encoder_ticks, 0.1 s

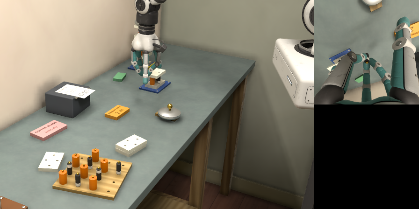R joints 34 52 84 0 44 -22, 565 -341 112, 0 0 -100, 98 -21 0, 7, tips 0 -12 146, 100 -33 140, 7 9 147, -6 8 146, -89 -29 145. Torso joints 778. Camera 437 1116 673, 5 -90 -43, -100 -8 5
2437,2642,3008,2050,2545,1793,7,0,-12,146,100,-33,140,7,9,147,-6,8,146,-89,-29,145,778

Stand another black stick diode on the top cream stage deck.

2485,2679,2926,2046,2588,1748,0,0,9,133,100,-32,140,-5,-8,133,5,-6,134,-89,-29,146,778
